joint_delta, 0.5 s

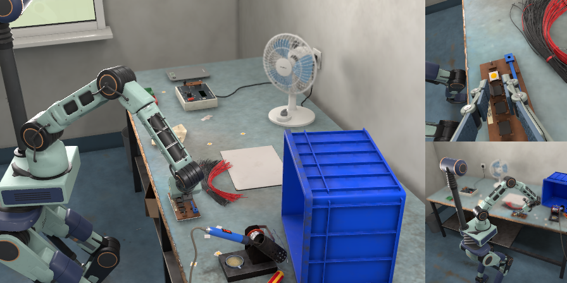R joints 20 51 -13 89 42 82 24, 471 -74 805, -14 70 -70, 98 21 1, 24. Torso joints 263. Base. Camera 529 -1643 1831, 3 88 -47, 100 -5 -3

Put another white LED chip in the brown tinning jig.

R497499501492500505508500 B500500500
